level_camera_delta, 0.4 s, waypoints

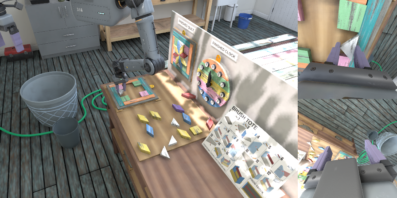R -546 399 822, 0 100 0, -91 0 41, 94. L -194 968 1294, 0 100 0, -91 0 -41, 39. Base. Camera 1034, 0 63 78, 100 -1 0

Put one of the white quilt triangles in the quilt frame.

R500500500 L498515500500499500489 B500500500
